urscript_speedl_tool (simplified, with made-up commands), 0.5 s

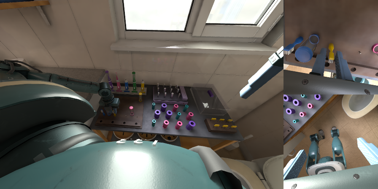R 267 137 105, 0 100 0, 85 0 -53, 110. L -193 548 356, 0 100 0, 100 0 -7, 20. Base. Head 32 47. Camera 605, 0 73 68, 100 0 0

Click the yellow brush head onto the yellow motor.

right: speedl(in_tool([0.000, 0.000, 0.000, 0.00, 0.00, 0.00]), a=5)
right: rq_move(0)
left: speedl(in_tool([-0.001, 0.000, 0.037, 0.00, 0.00, 0.00]), a=5)
left: rq_move(208)
set_base([0.000, 0.000, 0.000])
set_head([0.00, 0.00])
